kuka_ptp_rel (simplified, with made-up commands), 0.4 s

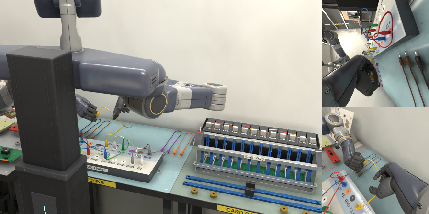R joints 29 78 -94 101 69 -47 60, 436 72 150, -30 41 -86, 89 46 -9, 12, tips 15 28 125, 15 66 126, 7 43 74, -10 40 66, -22 39 60. L joints 64 60 -86 77 121 -82 -155, 472 180 99, 48 -62 -62, 79 62 0, 0, tips 18 -38 106, 19 -51 108, 6 -45 63, -10 -43 56, -22 -42 51. Torso joints 559. Base. Camera -829 -551 787, 88 28 -39, 31 -95 1

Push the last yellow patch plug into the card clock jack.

R: PTP_REL {A1 -6.21, A2 -8.69, A3 6.28, A4 -18.93, A5 17.98, A6 5.34, A7 -17.20}
R: GRIP(12.2)
L: PTP_REL {A1 0.04, A2 -0.05, A3 -0.04, A4 -0.03, A5 -0.03, A6 0.00, A7 -0.08}
